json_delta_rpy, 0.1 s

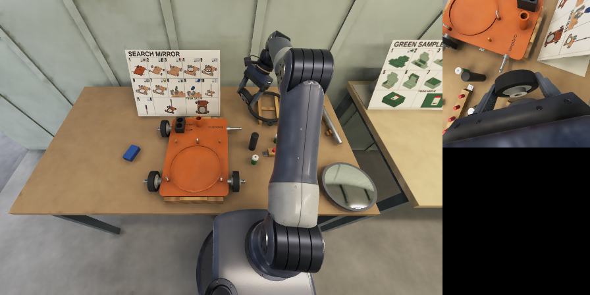R 628 45 165, -23 42 -88, 81 58 7, 79. Base. Head 0 57. Camera 11 153 716, 54 0 -84, 0 -100 0

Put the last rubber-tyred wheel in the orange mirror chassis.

{"arm": {"position": {"x": -10.7, "y": -2.5, "z": -4.3}, "rotation": {"roll": 1.2, "pitch": 5.4, "yaw": -5.2}, "grip": 0.56}}
